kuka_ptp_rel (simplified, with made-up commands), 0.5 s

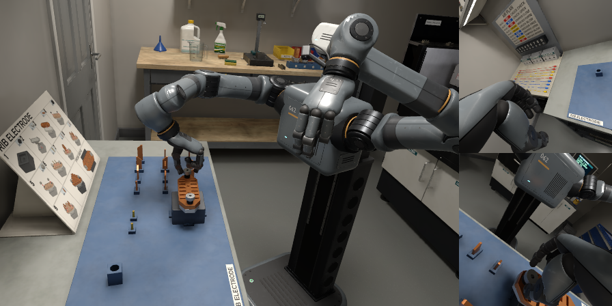R joints 91 35 -68 68 131 -106 -99, 544 -28 128, 0 0 -100, -93 36 0, 17, tips 17 23 123, 26 70 125, 6 44 75, -13 40 66. L joints 139 106 -100 120 93 -97 64, 474 354 376, -1 1 -100, -88 -47 1, 35, tips 17 -21 124, 26 -72 125, 6 -72 124, -13 -40 67. Torso joints 583. Base. Camera 938 779 650, -49 -74 -45, -85 51 9

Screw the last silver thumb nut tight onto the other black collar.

R: PTP_REL {A1 -0.16, A2 0.49, A3 0.03, A4 0.21, A5 0.13, A6 0.91, A7 1.81}
R: GRIP(11.3)
R: SET_thumb({thumb_x 0.0, thumb_y -0.2, thumb_z 0.2})
R: SET_index({index_x -1.1, index_y -9.6, index_z 0.1})
L: PTP_REL {A1 0.05, A2 -0.04, A3 0.04, A4 0.06, A5 0.03, A6 -0.08, A7 0.09}
L: GRIP(34.8)
